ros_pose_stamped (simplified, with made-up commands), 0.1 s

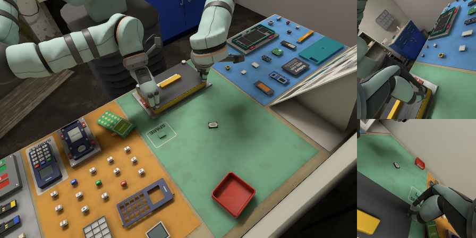R 477 -88 44, 0 0 -100, 97 -24 0, 6, tips 13 27 104, 13 54 105, 5 37 62. L 478 89 44, 0 -1 -100, 91 -41 0, 5, tips 13 -26 105, 13 -52 106, 5 -36 62. Base. Camera 866 -229 500, -53 29 -80, 57 81 -9
right_pose: {position: {x: 0.4772, y: -0.0878, z: 0.0438}, orientation: {x: -0.788, y: -0.616, z: -0.001, w: 0.001}}
right_gripper: {position: 0.0057}
right_thumb: {thumb_x: 0.0131, thumb_y: 0.0270, thumb_z: 0.1042}
right_index: {index_x: 0.0129, index_y: 0.0536, index_z: 0.1054}
right_middle: {middle_x: 0.0053, middle_y: 0.0369, middle_z: 0.0625}
left_pose: {position: {x: 0.4777, y: 0.0890, z: 0.0438}, orientation: {x: 0.840, y: 0.543, z: -0.004, w: 0.002}}
left_gripper: {position: 0.0055}
left_thumb: {thumb_x: 0.0130, thumb_y: -0.0263, thumb_z: 0.1049}
left_index: {index_x: 0.0132, index_y: -0.0523, index_z: 0.1056}
left_middle: {middle_x: 0.0052, middle_y: -0.0363, middle_z: 0.0623}
base: {forward: 0.0000, left: 0.0000, turn_left: 0.000}

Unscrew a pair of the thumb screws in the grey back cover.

right_pose: {position: {x: 0.4778, y: -0.0883, z: 0.0437}, orientation: {x: -0.731, y: -0.682, z: -0.001, w: -0.001}}
right_gripper: {position: 0.0014}
right_thumb: {thumb_x: 0.0130, thumb_y: 0.0295, thumb_z: 0.1041}
right_index: {index_x: 0.0129, index_y: 0.0505, index_z: 0.1050}
right_middle: {middle_x: 0.0052, middle_y: 0.0371, middle_z: 0.0620}
left_pose: {position: {x: 0.4779, y: 0.0888, z: 0.0438}, orientation: {x: 0.789, y: 0.615, z: 0.000, w: 0.000}}
left_gripper: {position: 0.0010}
left_thumb: {thumb_x: 0.0130, thumb_y: -0.0303, thumb_z: 0.1033}
left_index: {index_x: 0.0137, index_y: -0.0475, index_z: 0.1044}
left_middle: {middle_x: 0.0051, middle_y: -0.0364, middle_z: 0.0620}
